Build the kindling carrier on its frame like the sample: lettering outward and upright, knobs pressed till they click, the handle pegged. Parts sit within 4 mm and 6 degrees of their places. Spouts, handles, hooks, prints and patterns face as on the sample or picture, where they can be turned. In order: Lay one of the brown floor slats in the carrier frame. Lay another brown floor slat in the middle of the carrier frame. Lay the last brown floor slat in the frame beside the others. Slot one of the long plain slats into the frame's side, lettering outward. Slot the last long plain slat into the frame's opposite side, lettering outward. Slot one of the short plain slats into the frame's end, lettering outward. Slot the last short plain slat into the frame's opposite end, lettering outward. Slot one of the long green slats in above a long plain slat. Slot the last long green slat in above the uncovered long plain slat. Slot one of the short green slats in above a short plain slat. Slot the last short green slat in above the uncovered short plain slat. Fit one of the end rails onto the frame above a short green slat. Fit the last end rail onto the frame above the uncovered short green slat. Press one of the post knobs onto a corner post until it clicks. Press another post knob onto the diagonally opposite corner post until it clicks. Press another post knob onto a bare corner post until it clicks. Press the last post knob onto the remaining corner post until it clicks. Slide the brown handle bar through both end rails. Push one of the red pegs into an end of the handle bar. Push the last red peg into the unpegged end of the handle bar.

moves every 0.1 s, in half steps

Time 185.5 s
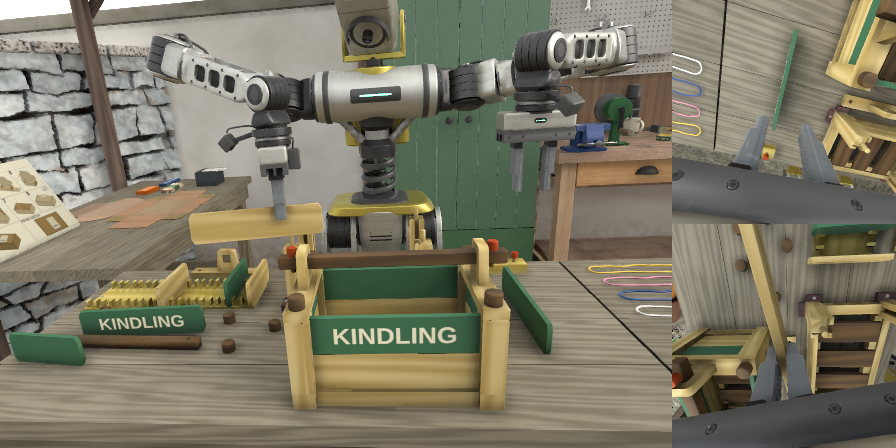C517 R473553444501600493492507599008e416478488 L579545432500600500400500507034e635490478

R590496589504510500500e541468476
R590496589504508500500e549468471
R589496588504508500500e558470466
R589494588504510500500e570470464
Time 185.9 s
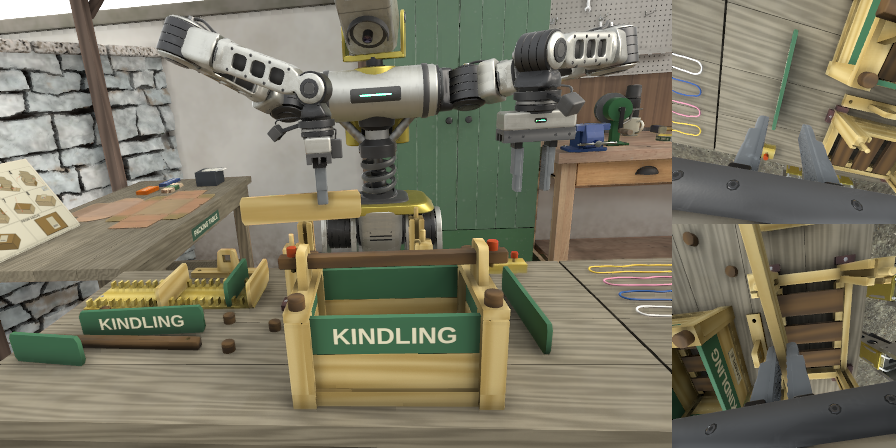C517 R492552463501600496498504600008e427471482 L579545432500600500400500507034e635490478

R589496588504510500500e582470466
R587498587504510500500e592472468
R584500584504510500500e598476470
R573506573503508499500e595482475
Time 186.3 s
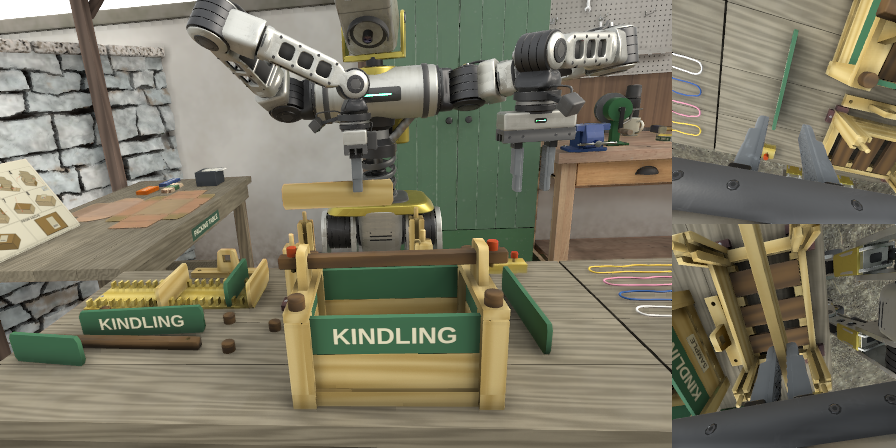C517 R510552482500600498506502600008e446464476 L579545432500600500400500507034e635490478

R559512560503506499500e584492482
R540516539503504499500e560500487
R524518521e539506491
R509512508e517504496
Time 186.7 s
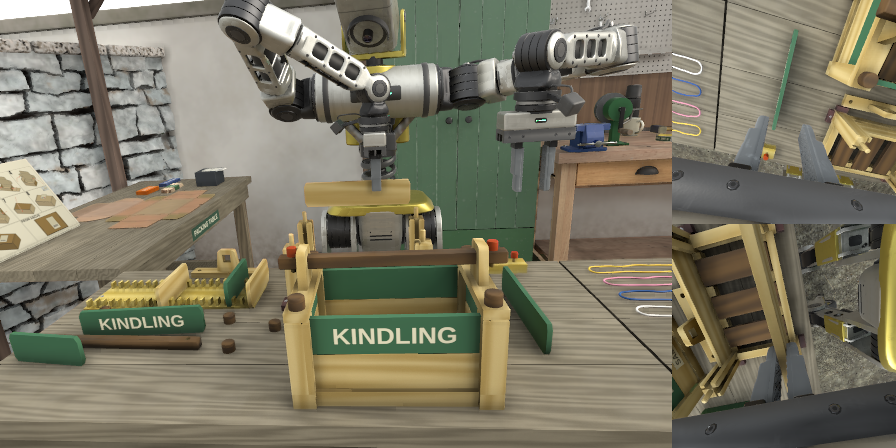C517 R519555491500600500509500600008e460463472 L579545432500600500400500507034e635489478

hold
R500500500
hold
R501502498
R503514499501500498500
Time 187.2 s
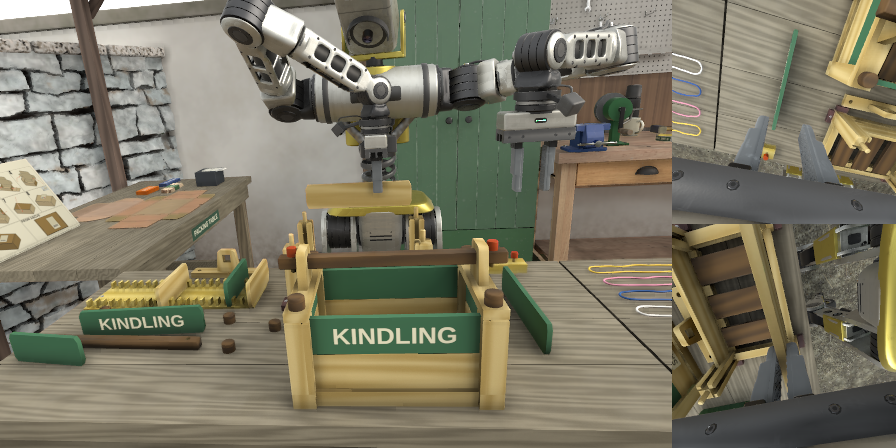C517 R520556491500600500509500600008e461464472 L579545432500600500400500507034e635490478

R503526499500502496500
R502534501
R500538500
R500534500
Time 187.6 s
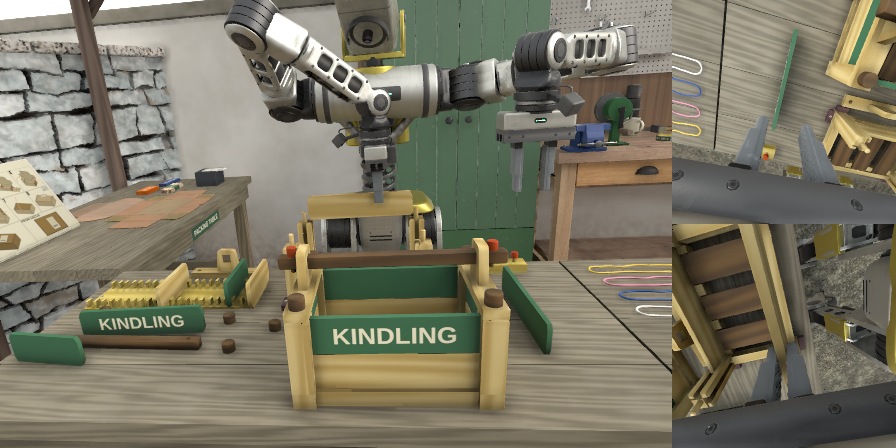C517 R520563491502600500510500600008e463467470 L579545432500600500400500507034e635490478

R500528500
R500532500
R500540500
R500538500
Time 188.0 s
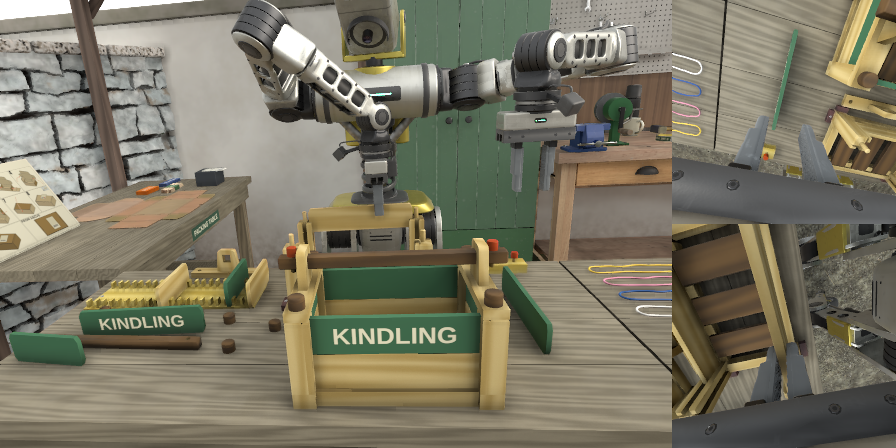C517 R520570491502600500510500600008e467471468 L579545432500600500400500507034e635490478

R500528500
R500514500
hold
hold
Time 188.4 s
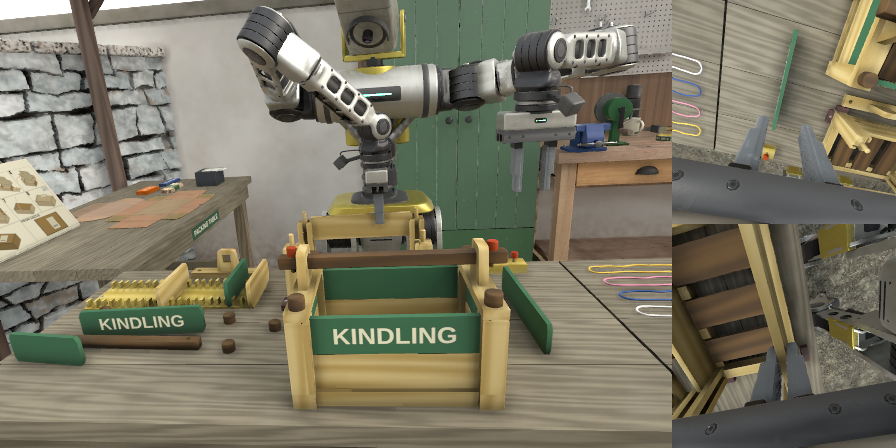C517 R520574491502600499510500600008e469474467 L579545432500600500400500507034e635490478

R500516500
R500534500e518518493
R500552500e526532489
R500560500e525542487
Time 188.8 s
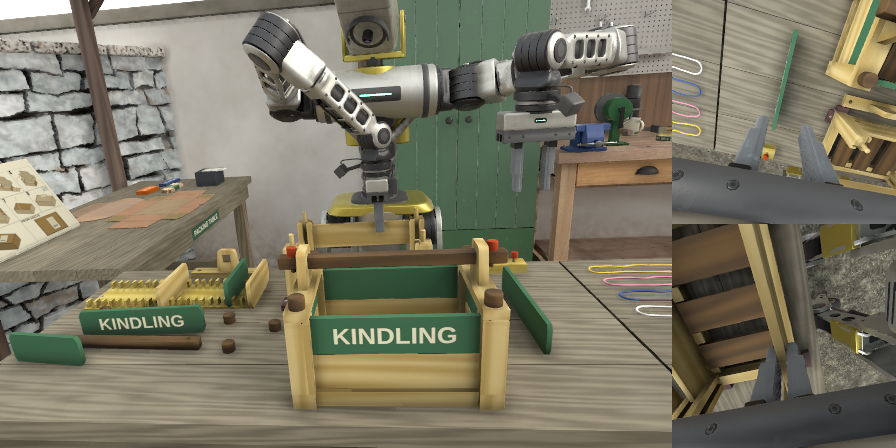C517 R520581491502600500510500600008e472478465 L579545432500600500400500507034e635490478

R500556500e523544488
R500546500e517536490
R500532500
R500520500
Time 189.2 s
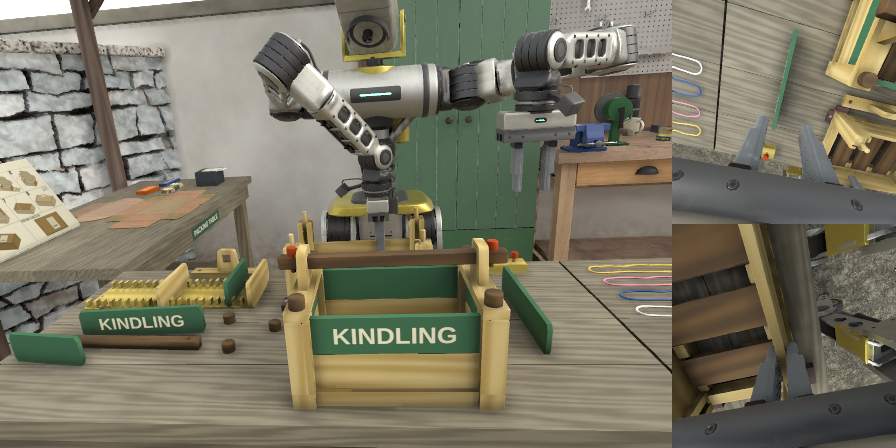C517 R520591491502600500510500600008e476486463 L579545432500600500400500507034e635490478

hold
R500504500
hold
hold
R500500500500500500500
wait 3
R500500500500500500519
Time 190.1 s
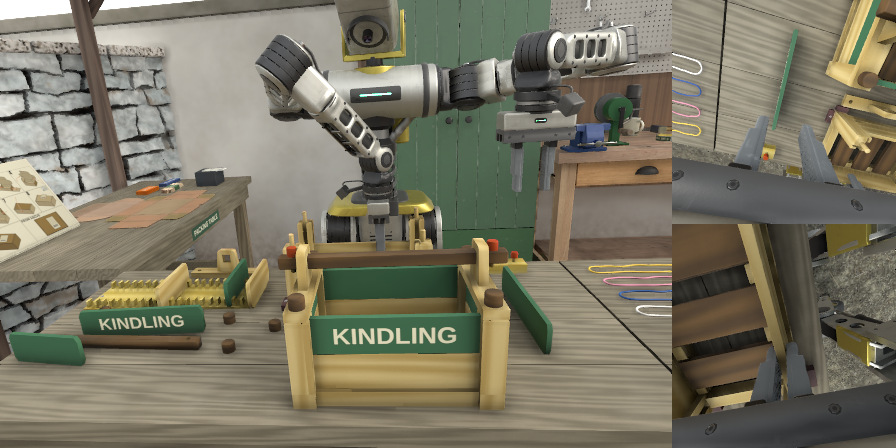C517 R520592491501600499510500600008e476487463 L579545432500600500400500507034e635490478

hold
hold
hold
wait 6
R500478500501500498500
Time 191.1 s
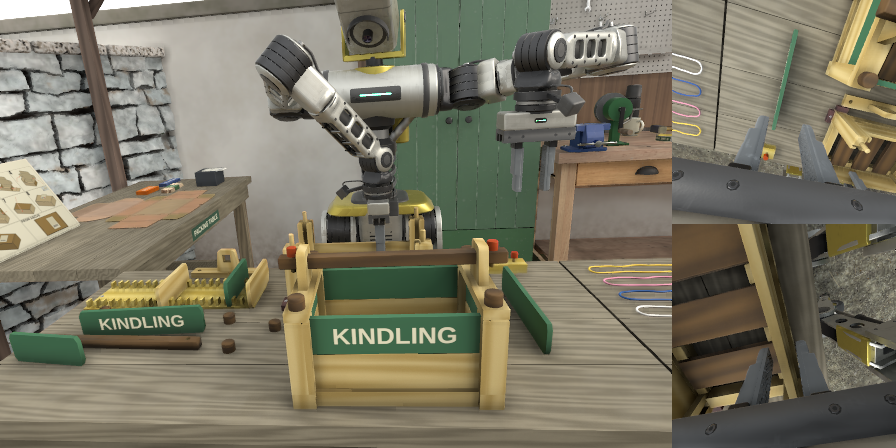C517 R520592491502600500510500600027e476487463 L579545432500600500400500507034e635490478

R498452499
R490420498500504500500
R476400494502508501500
R445404487504520500500e399422537
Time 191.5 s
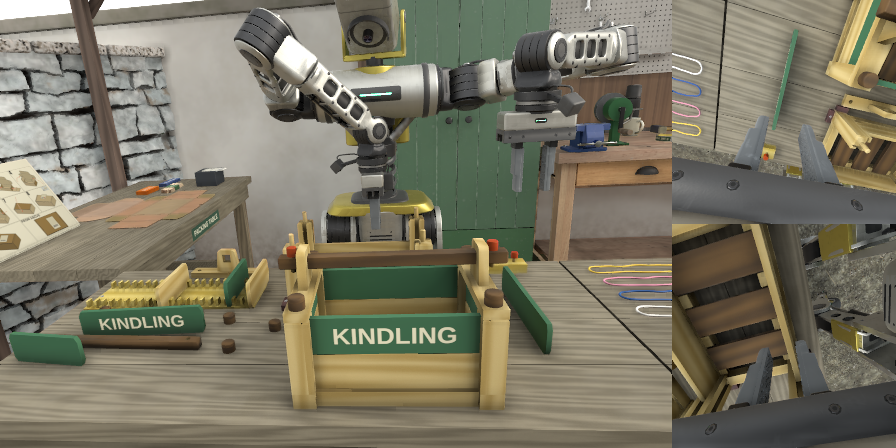C517 R516573490502600500514499599027e467474466 L580545432500600500400500507034e635490478

R412422482506532501506
R388454476508542501500
R378486476510546502500
R374508474509548504500e348536566
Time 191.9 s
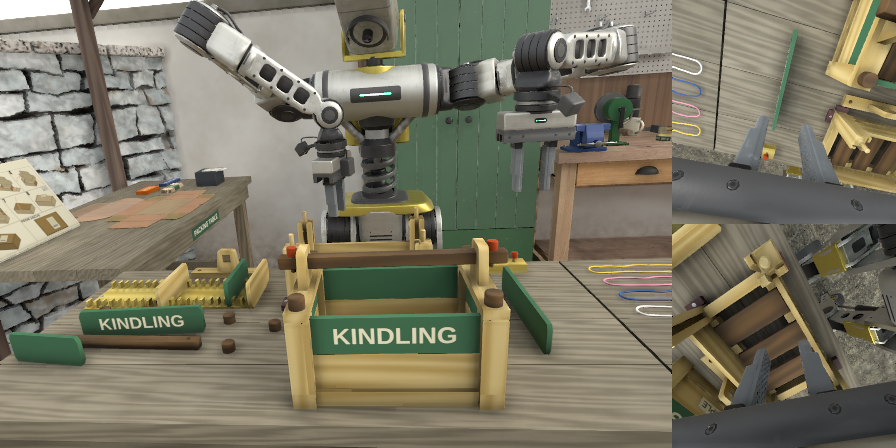C517 R493565485503600505544494590033e437467478 L579545432500600500400500507034e635490478

R372518474509548504500e355552579
R369524475508548506500e363572596
R372524474508548506500e377594609
R371524475510548507500e398602615
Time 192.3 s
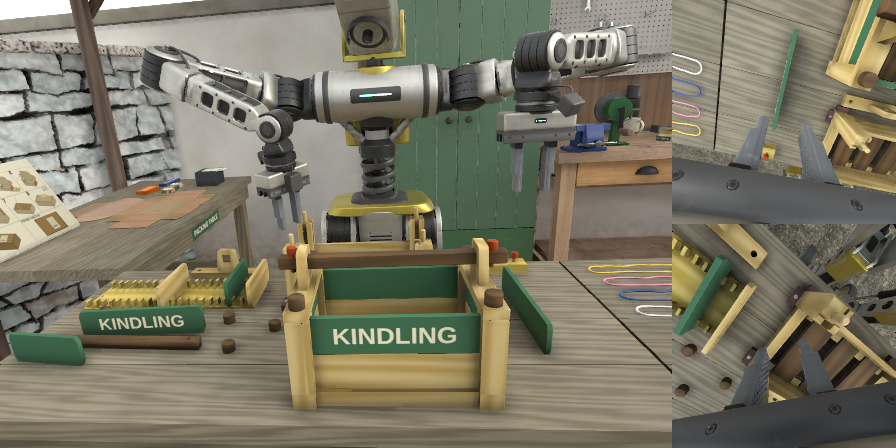C517 R466570479504599511572490568033e407482498 L579545432500600500400500507034e635490478

R368524474509548508500e429594609
R368524474509546510500e456578592
R368524474511546511500e474554571
R368524474511548511500
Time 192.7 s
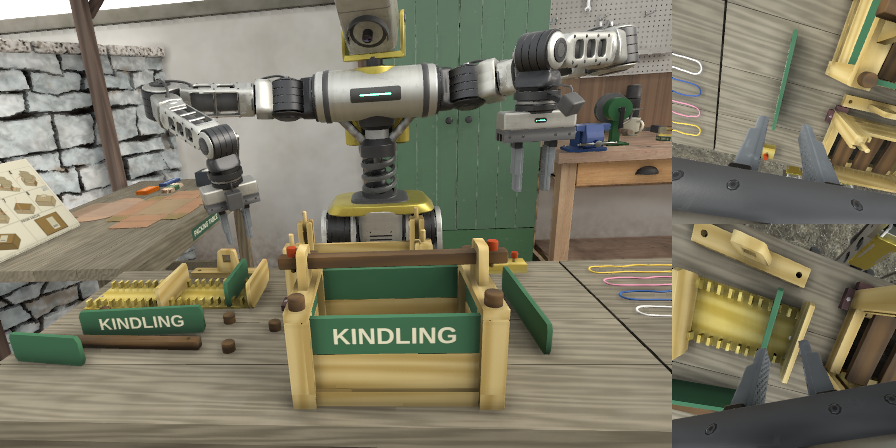C517 R438574474503598517592490539033e396499519 L579545432500600500400500507034e635490478

R368524474511548511500
R370526473508548512500
R374528474508546512500
R389530479508538512500
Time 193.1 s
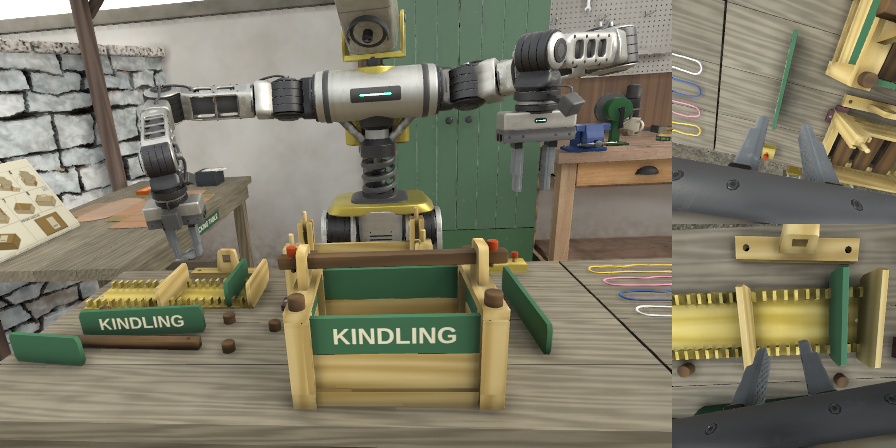C517 R412579468503597522600495505033e395501523 L579545432500600500400500507034e635490478

R410532481507530509500
R440532487503522508500
R466528492502512505500
R486516498
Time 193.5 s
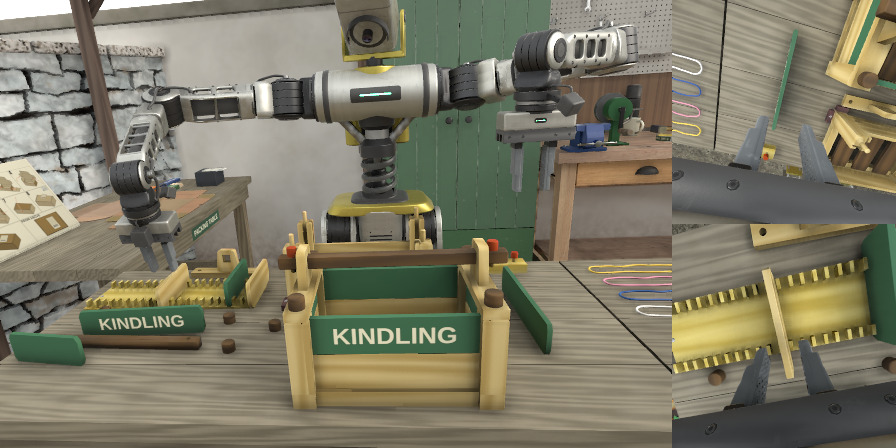C517 R401585466503597525600499492033e396502518 L579545432500600500400500507034e635490478

hold
R500502500499500502500
hold
R500500500
R500502500
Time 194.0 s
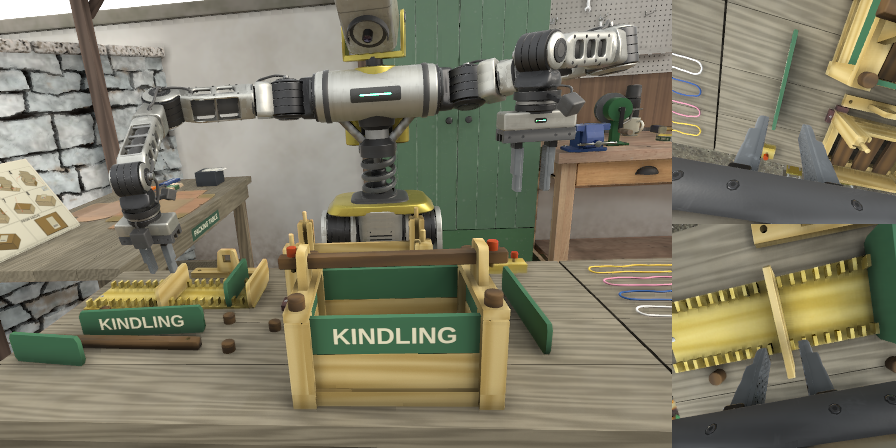C517 R401586466502597525600500492033e396502518 L579545432500600500400500507034e635490478

R499512502
R499526506
R501538509
R500540511
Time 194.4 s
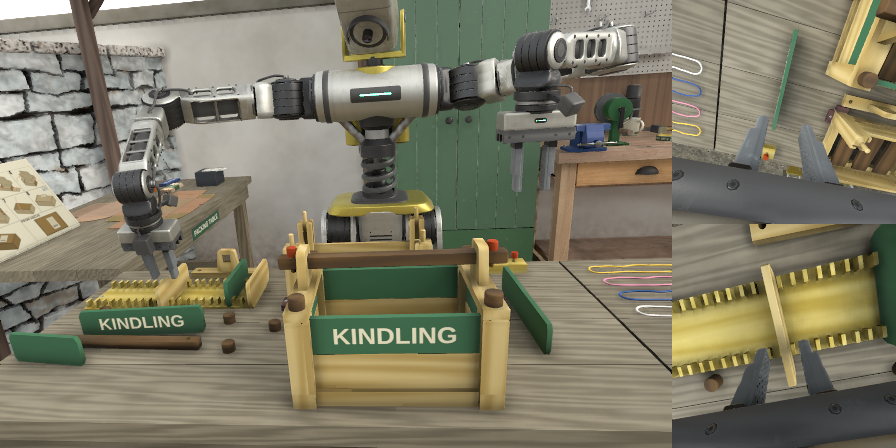C517 R401591467502597525600500492033e396504517 L579545432500600500400500507034e635490478

R501534509
R502524505
R501514503
hold
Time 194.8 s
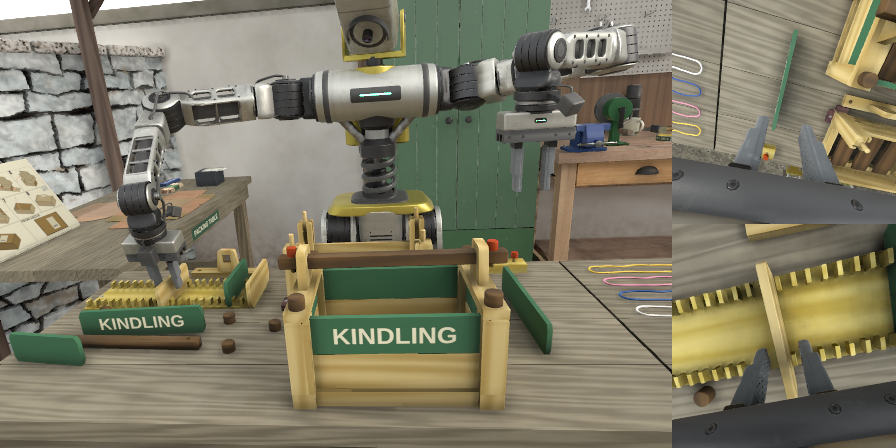C517 R401596469502597525600500492033e396505516 L579545432500600500400500507034e635490478

R500502500
R500500500500500500467
hold
hold
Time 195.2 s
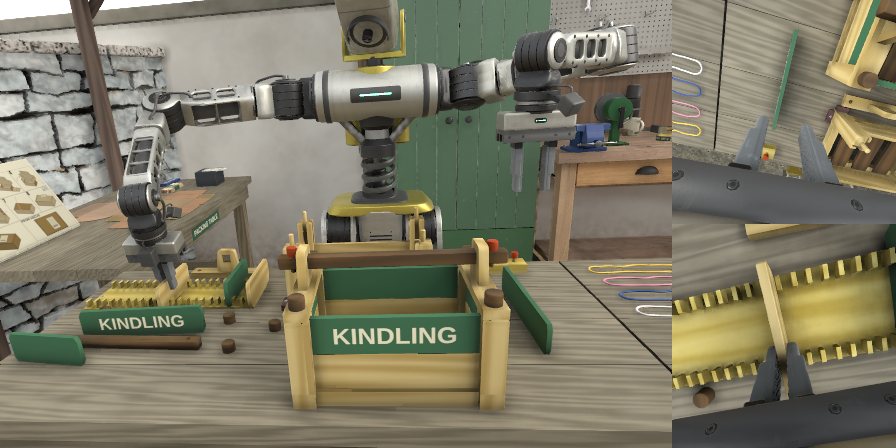C517 R401597469502597525600500492008e396505516 L579545432500600500400500507034e635490478

hold
hold
hold
R500480500
R504456500
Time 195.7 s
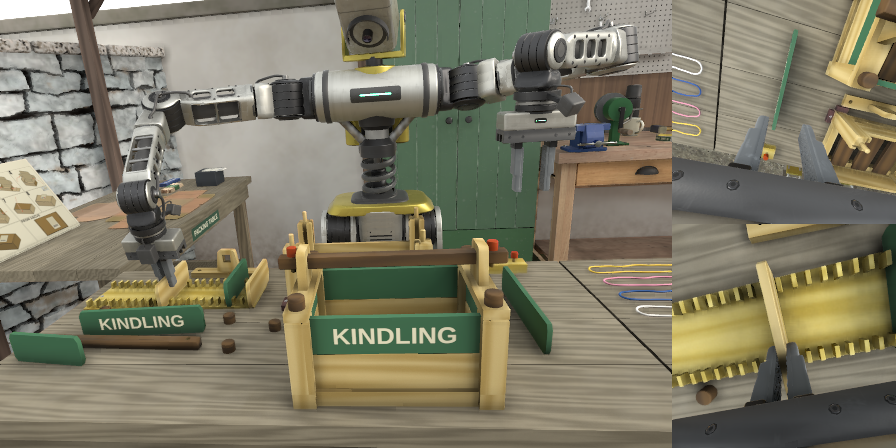C517 R401594469502597524600500492008e396505517 L579545432500600500400500507034e635490478

R523440501
R547434503
R575434502
R599442503
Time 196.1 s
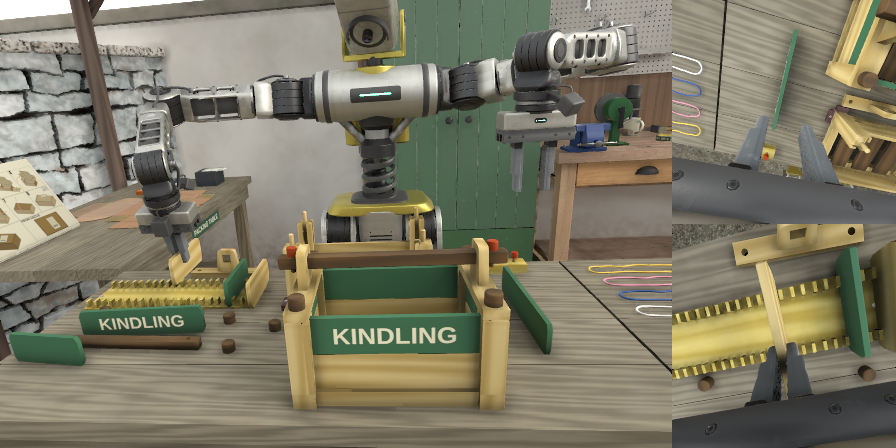C517 R413580469501597524600501492008e395502521 L579545432500600500400500507034e635490478

R610446503
R610448501501502498500
R610448503e513478460
R610448503e513476454
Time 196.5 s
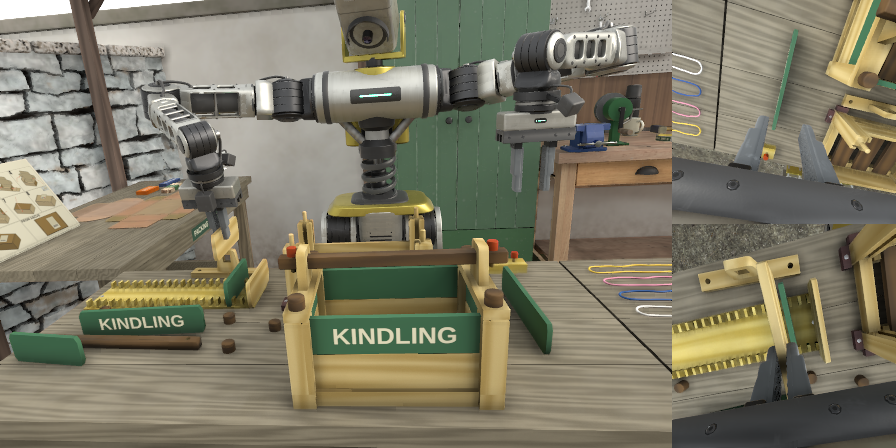C517 R437569470502597524600501491008e396499516 L579545432500600500400500507034e635490478

R610446503e519474445
R611448504
R608450503
R601452502
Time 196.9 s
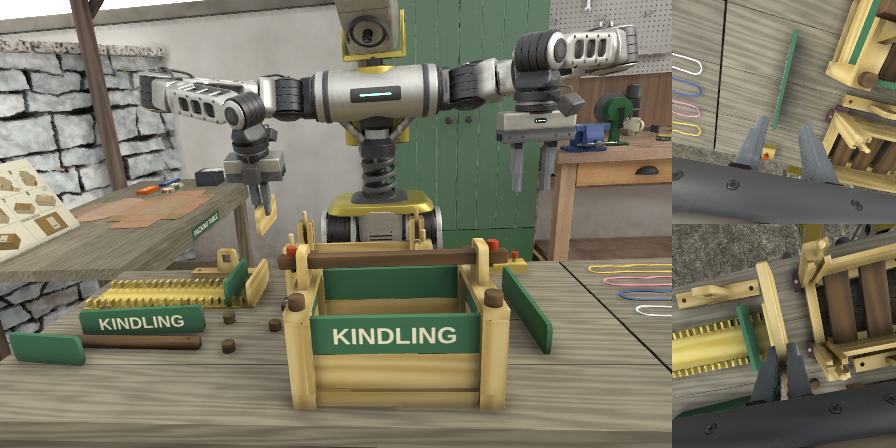C517 R460557470502597524600500491008e402493503 L579545432500600500400500507034e635490478

R588464503
R571478502
R545500502
R523514501e514494482
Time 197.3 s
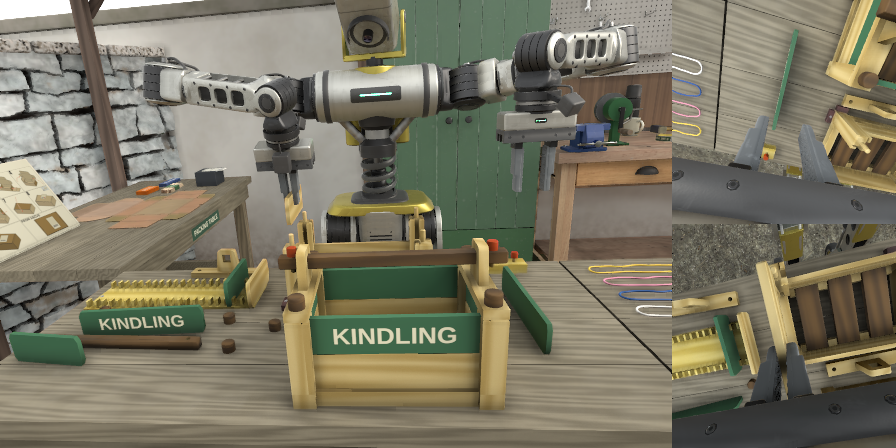C517 R473555471502597525600500491008e409490492 L580545432500600500400500507034e635490478

R509514499e508496491
hold
hold
hold
R500518500
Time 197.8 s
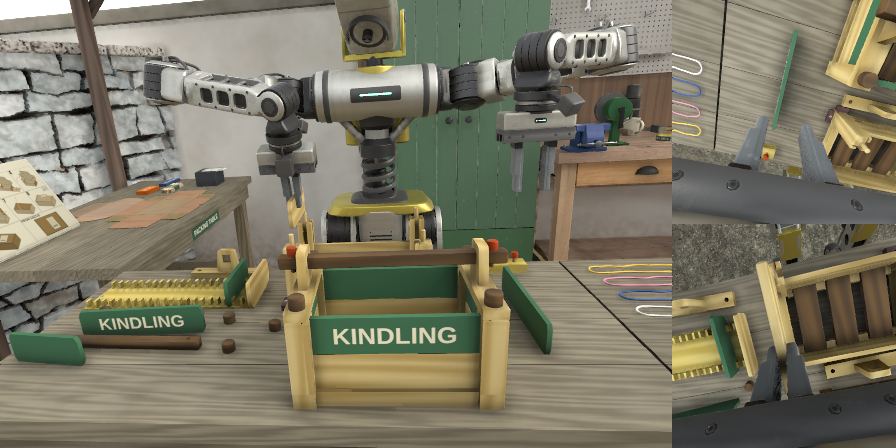C517 R474556471502597524600500491008e410489491 L579545432500600500400500507034e635489478

R500536500
R498542499
R498536499
R499532502
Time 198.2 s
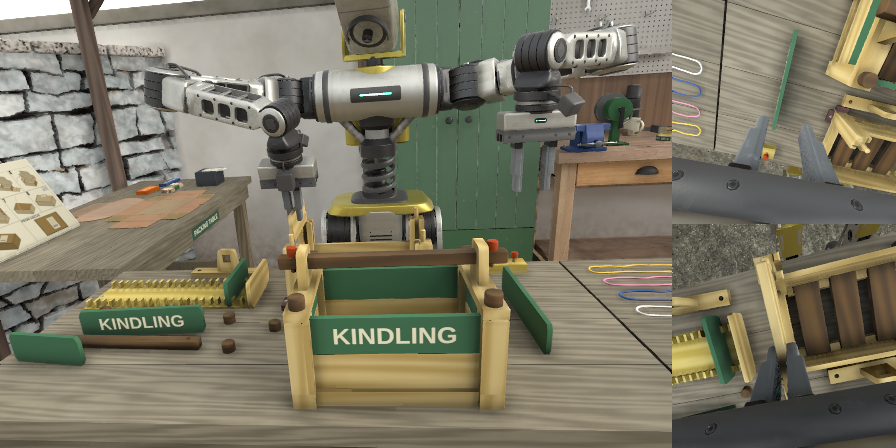C517 R474564471502597525600500491008e410493489 L579545432500600500400500507034e635490478

R500532500
R500546500
R500562500
R500574500
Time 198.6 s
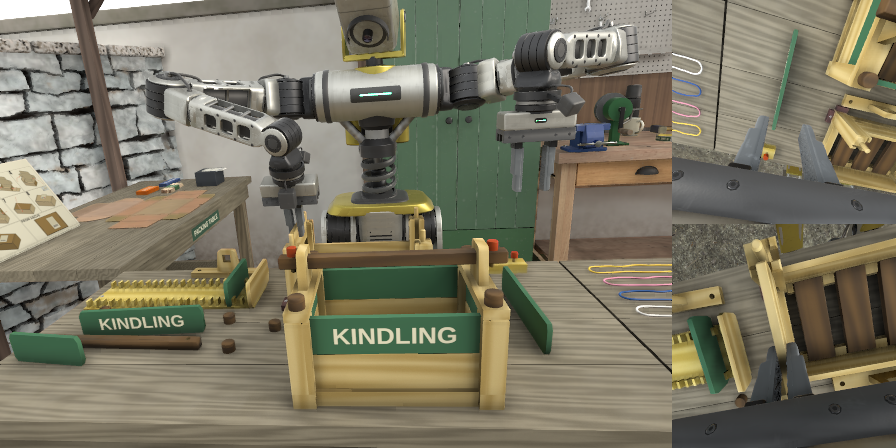C517 R474574471502597525600500491008e411498488 L579545432500600500400500507034e635490478

R500578500
R500570500e513528486
R500556500
R500538500
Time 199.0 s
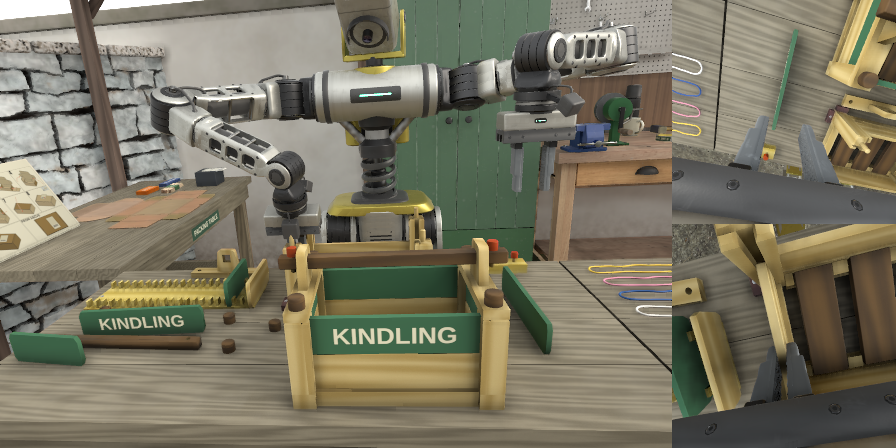C517 R474589471502597525600500491008e413504485 L579545432500600500400500507034e635490478

R500524500
R500512500
hold
hold
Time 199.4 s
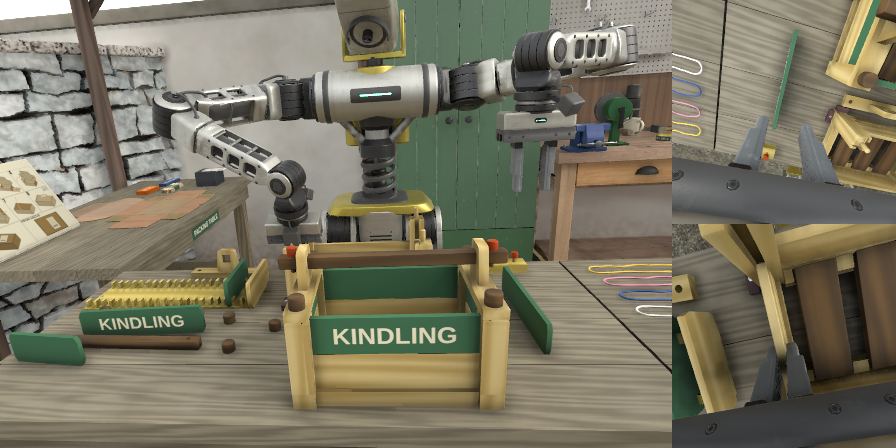C517 R474592471502597525600500491008e414506484 L579545432500600500400500507034e635490478

R500500500500500500519
hold
hold
hold
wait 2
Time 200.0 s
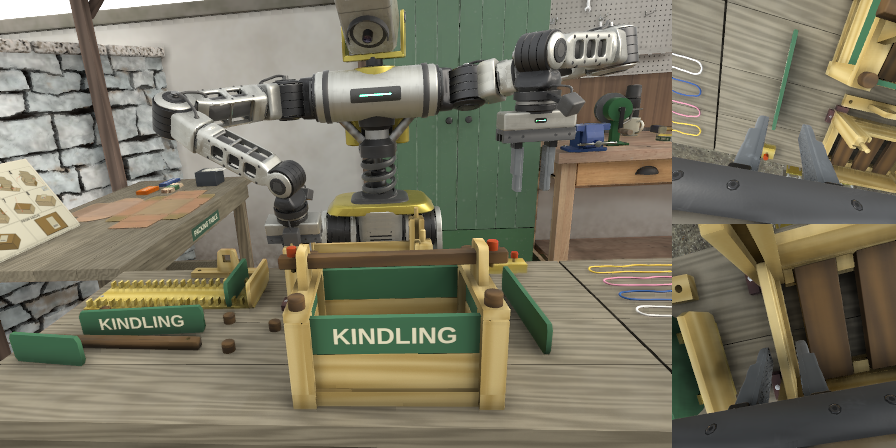C517 R474592471502597525600500491027e414506484 L579545432500600500400500507034e635490478

R500480500
R497456501
R489444500497500501500
R473446502493500501500
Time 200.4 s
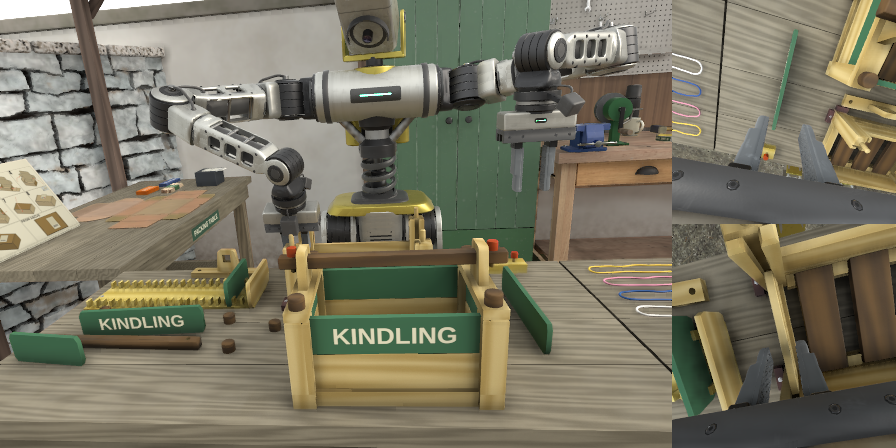C517 R473584471502597524600500491027e412502486 L579545432500600500400500507034e635490478

R442474503484500502500
R416504503475502502506
R413522504475502502500
R425528503480500502500e462504579
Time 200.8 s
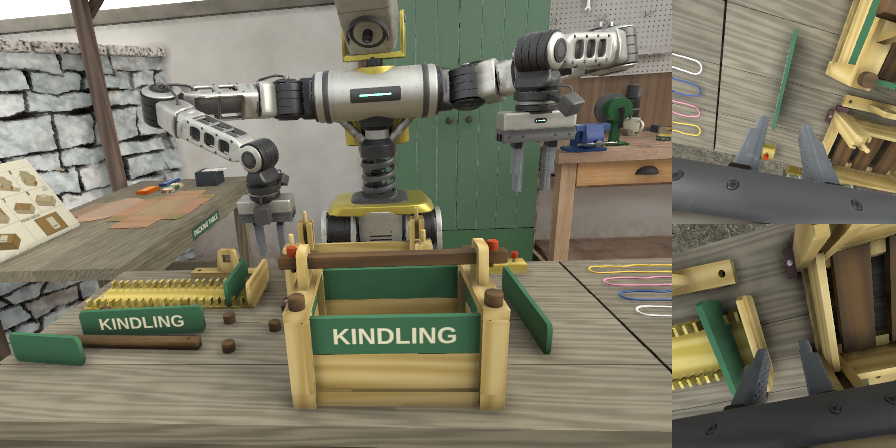C517 R458583472501600508599500490033e401502503 L579545432500600500400500507034e635490478

R445526502484500502500e477508558
R465518500488500502500e485506539
R482510501
hold
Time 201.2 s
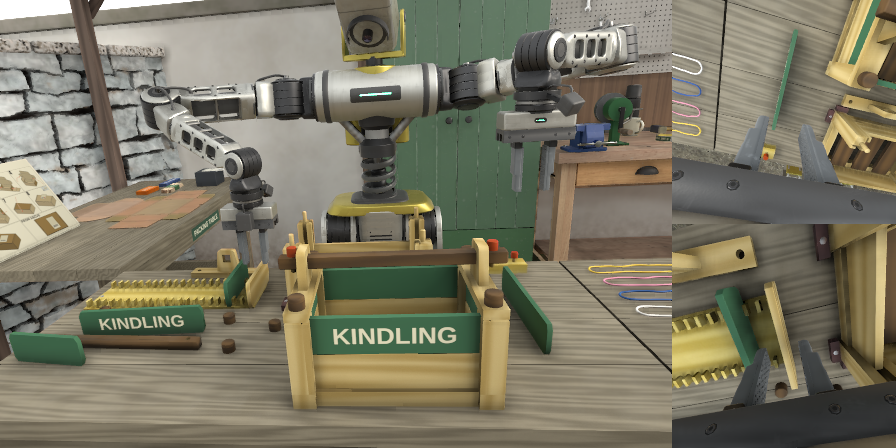C517 R449587472500600500599500490033e397502513 L579545432500600500400500507034e635489478

hold
R500500500
R500502500
R501514498
R501528498
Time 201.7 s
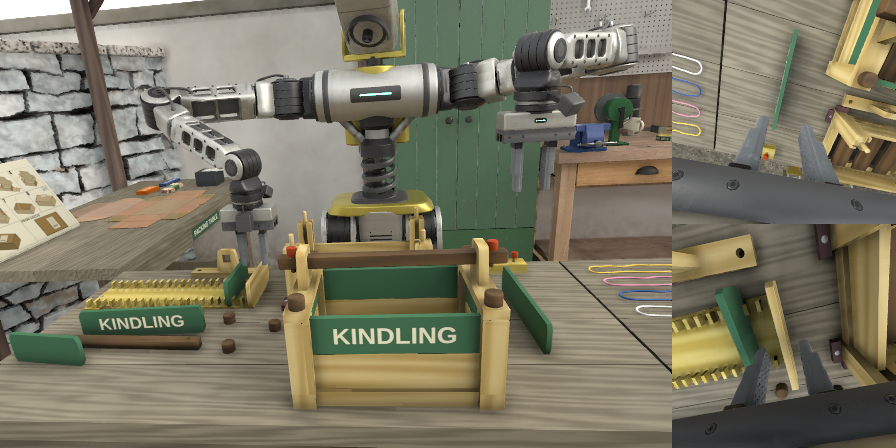C517 R449588472500600500599500490033e397503512 L579545432500600500400500507034e635489478

R501538498
R501540498e505522489
R500534500e505526493
R500524500e502514496
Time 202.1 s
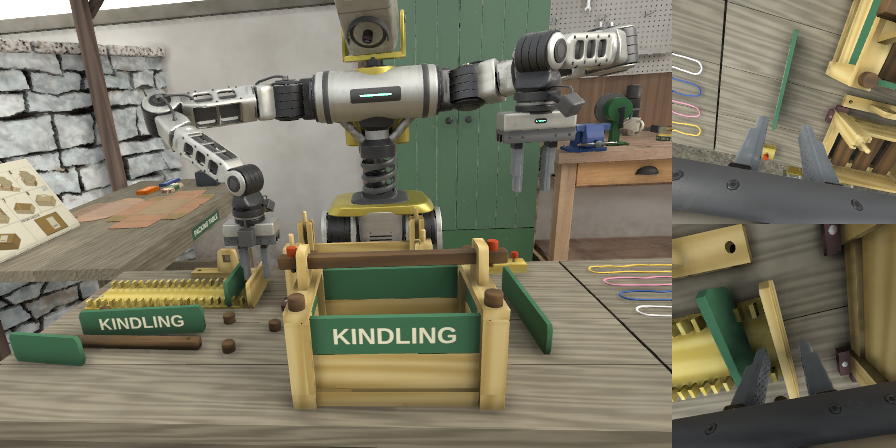C517 R449596471500600500599500490033e398507509 L579545432500600500400500507034e635490478

R500514500
R500508500
hold
hold
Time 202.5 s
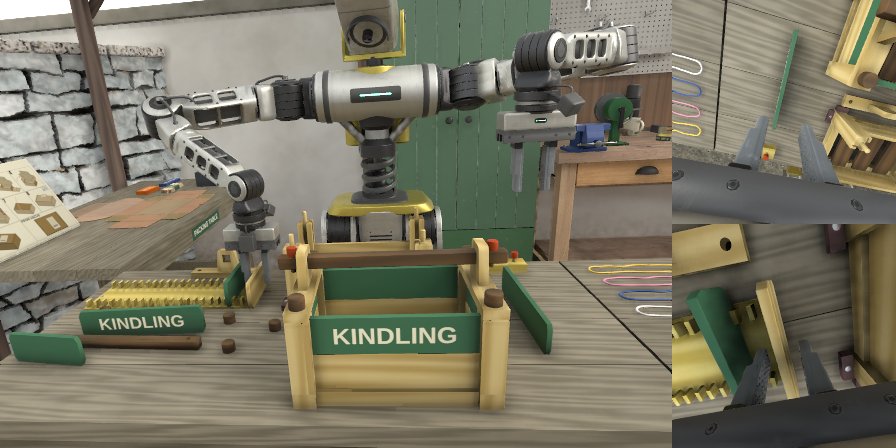C517 R449598471500600500599500490033e399508509 L579545432500600500400500507034e635490478

R500500500500500500467
hold
hold
hold
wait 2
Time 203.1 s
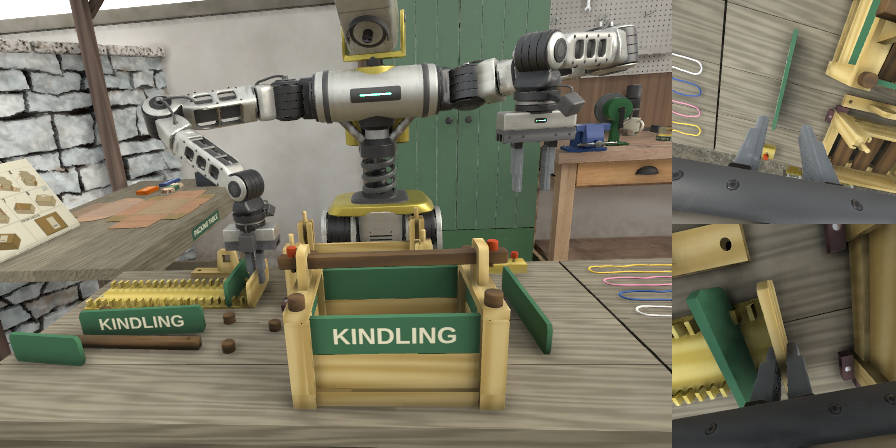C517 R449598471500600500599500490008e399508509 L579545432500600500400500507034e635490478

R500478500
R502450501
R504416500
R509394499
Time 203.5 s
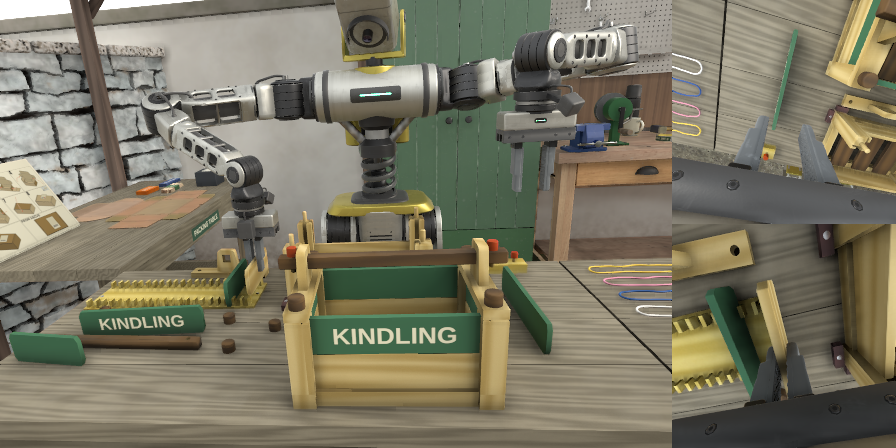C517 R450588471500600500599500490008e397505512 L579545432500600500400500507034e635490478

R520382500
R535380500e503460493
R555388498
R575400497
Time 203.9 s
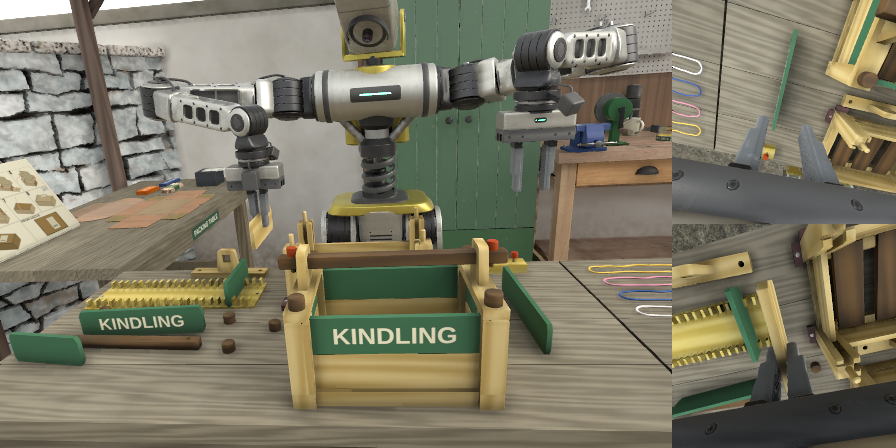C517 R457563471500600499599500490008e398497511 L579545432500600500400500507034e635489478

R597422498
R612444498e564448397
R622466495e584450390
R626482495e600462393
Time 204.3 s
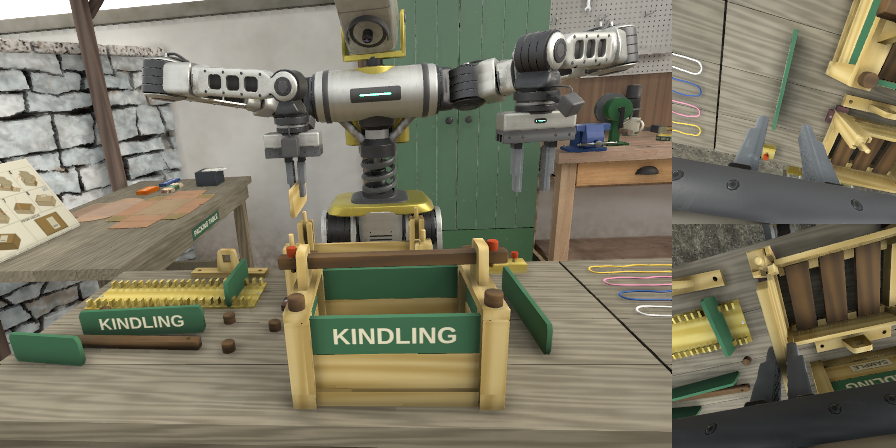C517 R480550471499600500599501490008e411486490 L579545432500600500400500507034e635490478

R628488496e609472403
R630490497e619476416
R631490495
R629492494
